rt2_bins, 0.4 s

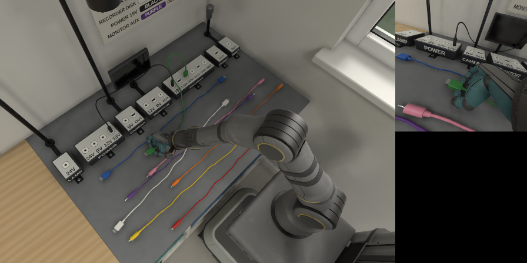R 542 181 805, 6 53 -85, 99 -12 0, 8, tips 15 24 90, 15 52 92, 6 37 57. Base. Camera 213 326 1655, 29 -34 -90, -69 -72 5

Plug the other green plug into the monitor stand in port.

0 128 128 171 128 128 128 255 128 128 128 128 128 128 128 128 126 128 128 128
